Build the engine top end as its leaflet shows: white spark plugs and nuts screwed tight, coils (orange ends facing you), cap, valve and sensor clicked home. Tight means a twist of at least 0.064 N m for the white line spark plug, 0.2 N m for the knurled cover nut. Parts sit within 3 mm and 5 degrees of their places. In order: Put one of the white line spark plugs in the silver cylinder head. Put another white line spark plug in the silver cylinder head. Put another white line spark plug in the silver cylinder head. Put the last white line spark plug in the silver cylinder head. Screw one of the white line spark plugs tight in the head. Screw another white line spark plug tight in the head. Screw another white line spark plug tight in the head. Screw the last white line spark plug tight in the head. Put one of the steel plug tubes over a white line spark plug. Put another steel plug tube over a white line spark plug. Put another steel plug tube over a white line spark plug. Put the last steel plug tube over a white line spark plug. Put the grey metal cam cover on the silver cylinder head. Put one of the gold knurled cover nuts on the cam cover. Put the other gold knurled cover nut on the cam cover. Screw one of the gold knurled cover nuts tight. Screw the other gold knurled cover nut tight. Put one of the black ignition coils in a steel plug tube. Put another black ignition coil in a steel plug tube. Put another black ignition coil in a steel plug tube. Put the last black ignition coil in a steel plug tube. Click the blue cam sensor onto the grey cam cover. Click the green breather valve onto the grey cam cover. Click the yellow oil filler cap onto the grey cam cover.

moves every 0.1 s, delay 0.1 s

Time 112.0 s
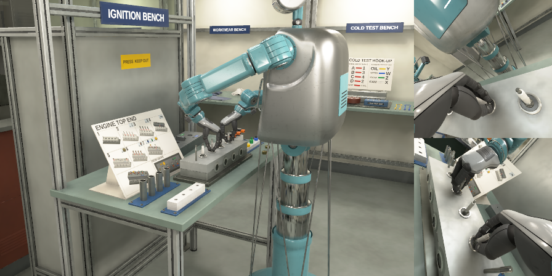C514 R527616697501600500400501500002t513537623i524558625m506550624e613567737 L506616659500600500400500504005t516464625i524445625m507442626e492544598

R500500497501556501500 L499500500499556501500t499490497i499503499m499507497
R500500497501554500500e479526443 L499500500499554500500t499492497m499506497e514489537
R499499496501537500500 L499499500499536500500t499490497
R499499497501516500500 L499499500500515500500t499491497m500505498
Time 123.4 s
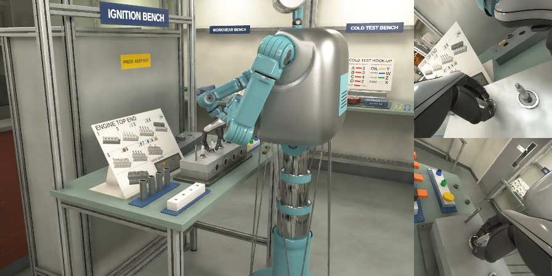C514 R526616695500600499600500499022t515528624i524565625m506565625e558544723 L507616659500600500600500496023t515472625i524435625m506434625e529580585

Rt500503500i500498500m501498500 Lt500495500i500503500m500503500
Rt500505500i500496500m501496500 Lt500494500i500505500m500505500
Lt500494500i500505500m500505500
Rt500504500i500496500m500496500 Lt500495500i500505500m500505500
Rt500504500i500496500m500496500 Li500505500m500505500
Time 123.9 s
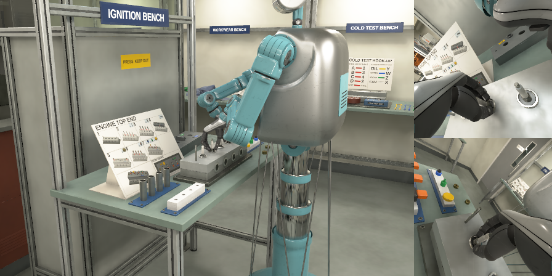C514 R526616696500600500600500499015t515532624i524562625m507562625e558544723 L507616659500600500600500495014t516467625i524439626m506439625e529580586

Ri500496500m500496500 Lt499500500i500505500m500505500
Rt500504500i500501500m500495500 Li500506500m500500499
Rt500499500i500501500m500495500 Lt500497499i500501499m500501499
Rt500501500i500499500m499500500 Lt500491498i499502499m500503499
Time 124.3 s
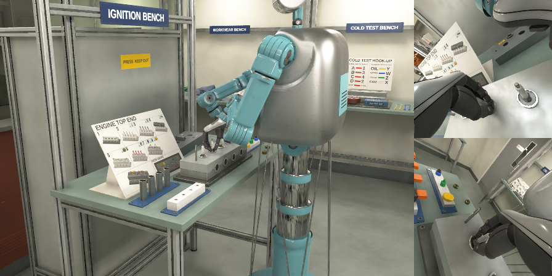C514 R526616695500600500600500499009t515535625i524560626m507558625e558544723 L507616659500600500600500495009t515467625i524444626m506442626e529580586

Rt500504499i499495499m499499499 Lt501488496i499503498m500505498
Rt501507498 Lt501490497
Ri499497499 Lt500491497
R500500500500505500500i500497499m500498499 L499500500500505500500
R500500501500525500500t501507498i499496499 L499500500500525500500m499504499e482493478
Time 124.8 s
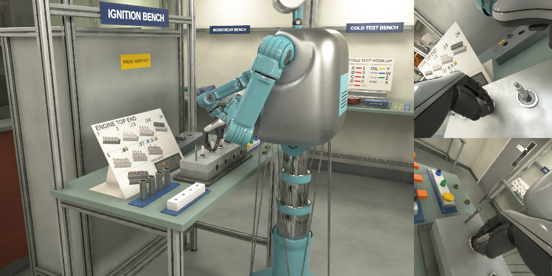C514 R526616696500600500600500499007t515536624i524560626m506557625e558544723 L507616659500600500600500495007t516465625i524444625m507442625e529580586

R500500501500544500500 L500500500500544500500
R500500501500553500500t502508498i499495499 L500500499500553500500t500489497e463477456
R500500500500555500500t502509497m500498499 L500500499500556500500i499504499m500505498
R500500500500556500500t502510497i499494498m500497499e536507530 L500500499500556500500t500487496
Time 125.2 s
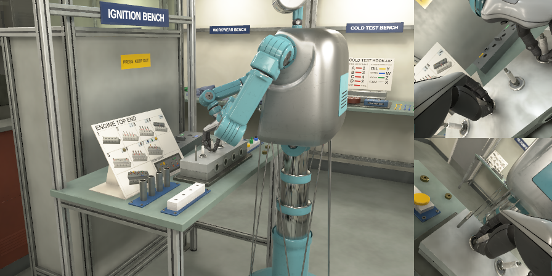C514 R526616696500600500585501448007t514536624i524560626m506556624e565547729 L507616659500600499583500445007t516465625i524444625m506443625e519575573

R501500501499556500500 L500500499501555499500t500488496
R501500500499554500500t503510497 L500500499500554498500
R501500500499551500500m500499500 L500500498500552499500
R501500500499548501500e541501520 L500500499500548499500
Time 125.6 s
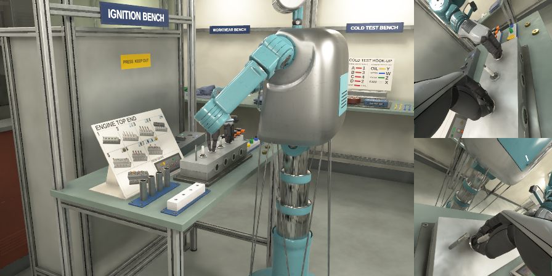C514 R526616697500600501521501402005t514536624i524559625m506554624e581550741 L507616659499600499517499402006t516465624i524444625m506442625e503560564

R501500500500546501500 L499500499500545499500e475469519
R501500499500545500500e536505509 L499500499500545499500
R501500498499546501500e540519498 L499500499500546499500
R501500498499548501500e543533484 L499500499500548499500
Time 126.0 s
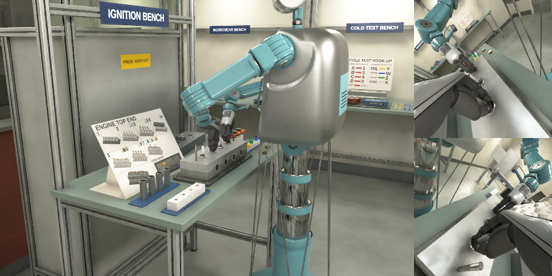C514 R526616697501600501454502411005t514536624i524559626m506554624e597551747 L507616658499600499451499413006t516464624i524444625m506442625e492547571

R501500498500551501500e541541472 L499500500500552499500
R501500498500554501500 L499500500500554500500
R500500498500556501500 L499500500500555500500
R500500498501556501500 L500500500500556500500
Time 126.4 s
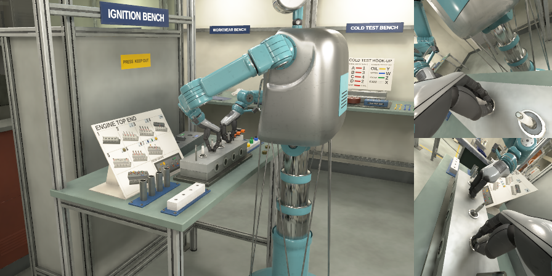C514 R527616697501600500406501466005t513536624i524559625m506554624e613565738 L506616658500600500405500470006t516464624i524444625m506442626e491546588

R500500498501556501500 L500500500500556500500e511490553
R500500498501556501500 L500500500499556501500
R499499498501556500500 L499500500499556501500e514487543
R499499498501551500500e477516446 L499500500499550501500
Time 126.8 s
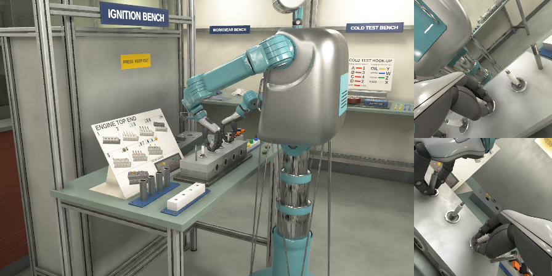C514 R527616697500600500411500545005t513536624i524559625m506554624e616580716 L506616659500600500413500549006t516465624i524444625m506442625e496543610

R499499499501531500500t505510497 L500500500500531501500
R499499499501511500500
hold
hold
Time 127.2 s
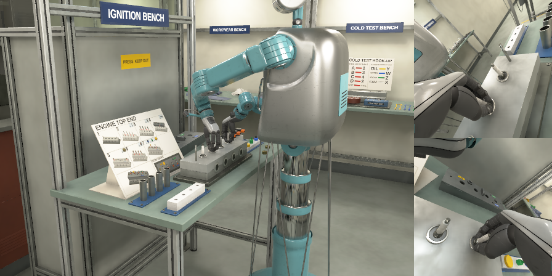C514 R527616696500600500442500581005t514536624i524559625m506554624e609584701 L506616659500600500445500583006t516465624i524445625m506443625e500540618

Rt503508498i499496499m500500499 Lt499492498i499503499m500504499
R499499500500499500500t501502500i500499500m500500499 L500500499500499500500t500498500i500501500m500501500
R499499500500498500500t500499500i500501500m500501500 L500500499500498500500t500501500i500499500m500499500
R499500500500493500500t500499500i500501500m500501501 L500500500500493500500t500501500i500498500m500498500
R498500500500475500500t500498500i500502500m500503501 L500500500500475500500t500501500i500497500m500497500
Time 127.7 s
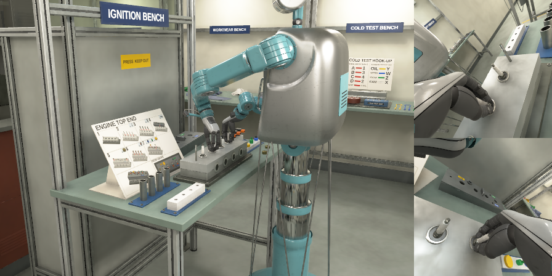C514 R527616697500600500441500581007t513535625i524560626m506554624e610584701 L506616659500600500444500583008t516466625i524444626m506442626e499540618

R498500500500456499500t500498500i500503500e516486549 L500500499500457500500t500502500i500497500m500497500
R499500500500447499500t501494500i500506500m500510501 L500500499500448500500t500505500i500493500m500494500
R500500500500445500500t502494499m500510500 L500500499500445500500i500493500e484506455
R500500500499444500500t502496500i500502500m500507500 L501500499500445500500
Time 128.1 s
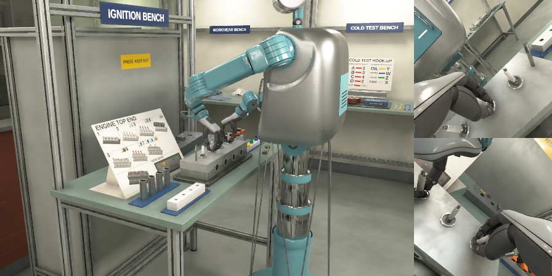C514 R527616697501600501408500539014t513532625i524563626m506558625e615579718 L506616658500600500409500542015t516469625i524440625m506438626e495543608

R500500501499444499500 L501500499501445500500t499501500
R499500501499446499500 L501500500501446500500e493504447
R499500501499448500500 L501500500501447500500
R499500501499450500500 L501500500501450500500
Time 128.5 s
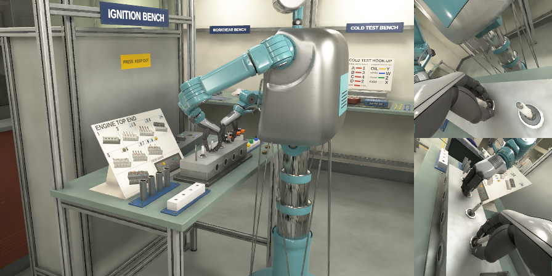C514 R527616696501600501408501460023t515528625i524565626m506565625e612564739 L506616658499600499407499464022t515472625i524435625m506435626e491545587

R499499501499452500500 L501500500501453500500
R499499500499453499500 L502501501501455500500e508508468
R499500500499454499500 L503500501501455499500e521526469
R499500499499453499500 L502500501501454499500e534543472
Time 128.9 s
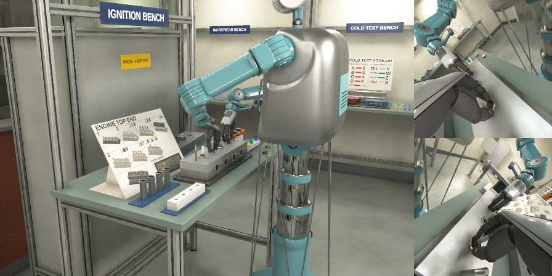C514 R526616697500600501456501410023t515528625i524565626m506565625e599556745 L507616658499600499453498412022t515472625i524435625m506435625e492546571

R500499498499450499500 L500500501501450501500e541547481
R500499498500447499500 L499500501500446501500
R499500499500445500500 L499500501500444501500
R500500499500445499500 L499500501500444501500
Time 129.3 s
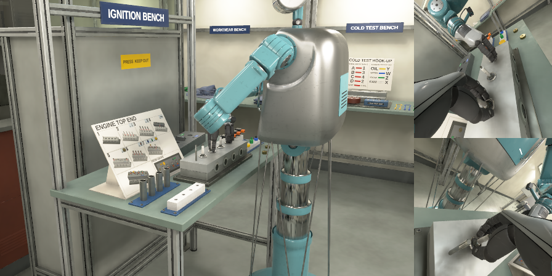C514 R526616696500600500527500404023t515528625i524565626m506565625e582553739 L507616659501600499523499403022t515472625i524435625m506435626e507564563

R501499499501445499500 L499500502500444501500
R500499499501445500500 L499500502500445501500
R500500500501445500500e469484478 L500500501499445501500e538522545
R501500500501450500500 L501500500499450501500e527512545
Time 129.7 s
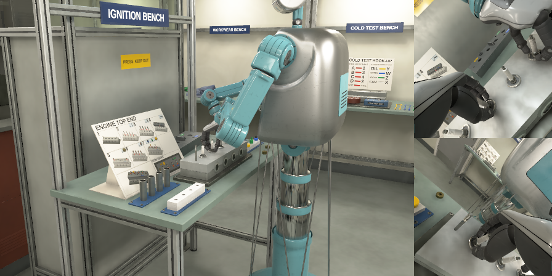C514 R526616696499600499589500454023t515528625i524565626m506565625e565550727 L506616659501600501587499450022t515472625i524435625m506435626e525578574

R500500501501470499500 L501500500499469501500
R500500500501489499500
L501500500
hold
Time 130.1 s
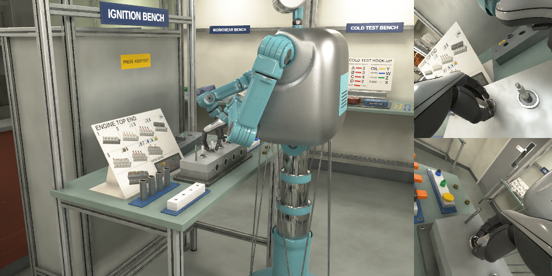C514 R526616696500600500600500499023t515528625i524565626m506565625e559546723 L506616659500600500600500496022t515472625i524435625m506435626e532581585

hold
Rt500502500i500499500 Lt500497500i500501500m500501500
Rt500506500i500494500m501496501 Lt500492500i500505500m500506500
Rt500506500
Rt500506500i500494500m500495500 Lt500493500i500506500m500506500
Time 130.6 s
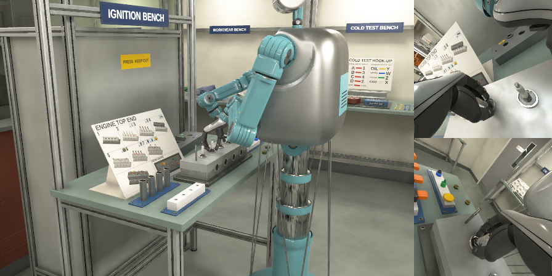C514 R526616696500600500600500499020t515530625i524563626m506565625e559546723 L507616659500600500600500495018t515469625i524436626m506436626e532581586

Rt500505500i500498500m500494500 Lt500498499i500506500m500506500
R500500500t500505500m500494500 Li500506500m500506500
Rt500500499m500494500 Li500506500m500501499
R500500500500514500500m500494499 L500501500500514500500t500494498i500501499m500503498
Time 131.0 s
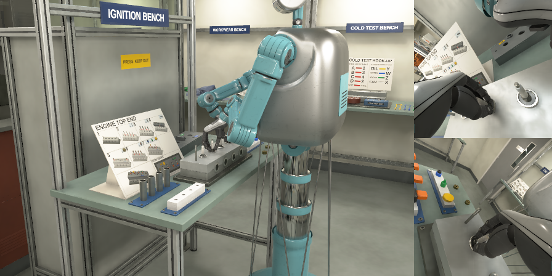C514 R526616696500600500600500499009t515535625i524560626m507558626e559546723 L507616659500600500600500495009t515466625i524443626m506442627e532581586

R500500500500536501500t500503499i499496499m500498499 L501501500500536500500t501489498i499502499m500504498e476491468
R499500500500551501500t500508499i499495499m500499499 L501500500500550500500t501487497i499502498m500506498
R499501500500555500500t501512497i499494498m499498498e527507526 L501500500500555500500i499503499
R500501501500555500500t502513496i499494498m499496498 L501500500500556499500t500488496i499504498m500507497
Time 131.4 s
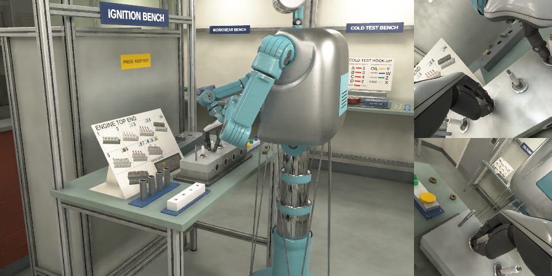C514 R526616696500600501590501456007t515535625i524559626m507555625e564548727 L507616659500600499588500453006t516464625i524444626m506443626e524578575

R500500501499555500500 L501500500500556499500e458463473
R501500501499555500500 L501500500500555499500t499488496
R501500501499554501500t504511497i498494498 L501500499500553499500
R501500500500551501500i498493498m500499500 L501500499500551499500
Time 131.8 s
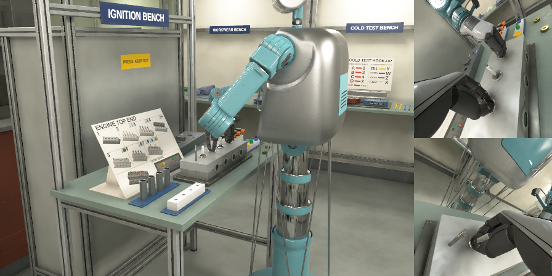C514 R526616696501600501530501404003t513537624i524558626m506552624e580551739 L507616659499600499526499403006t516464625i524444625m507443626e506563564

R502500500500548501500e541501518 L501500499500548499500
R502500499499547501500 L500500499500546499500
R502501498499547501500e539512503 L500500499500548499500
R501500497499549501500e542529487 L500500499500550499500
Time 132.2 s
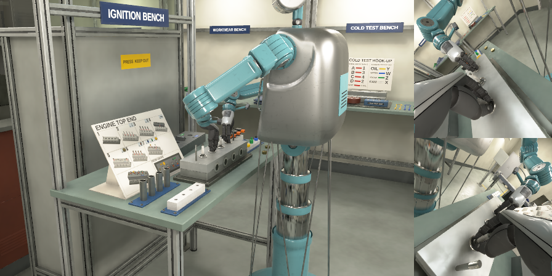C514 R526616697500600501458501409003t513538624i524559626m506552624e597552746 L507616659499600499456499410006t516464625i524444625m507442626e495550569

R501500498500552500500e541537475 L500500499500552499500
R501501498500554500500 L500500499500554499500
R501501498501555501500t506511497m500501500 L500500499500555500500
R501500497501556501500 L500500499500556500500
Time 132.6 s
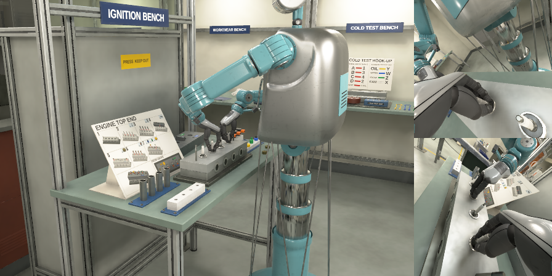C514 R527616697501600500407501462003t513537624i524558626m506552624e613565738 L506616659500600500406500466006t516464625i524444625m507442626e493548587

R500500497501556501500 L500500499499556500500e509489553
R500500497501556501500 L500500499499556500500e511485550
R500500498501556500500 L499500499500555501500
R500500498501553500500e477518442 L499500499500553501500
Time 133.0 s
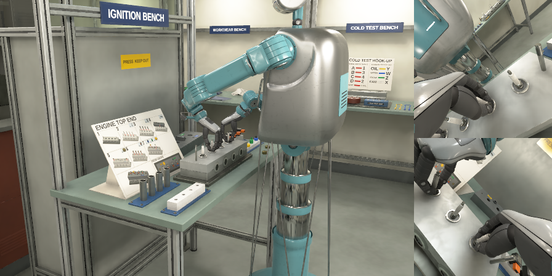C514 R527616697500600499409500542003t513537624i524558626m506552624e616580716 L506616659500600500411500545006t516464625i524444625m507443626e496544609

R499499497501535500500 L499500499499535500500
R499499498501514500500 L499500499499514500500
Rt507511496i498492497 L499500499500503501500
Lt498488496i499503499
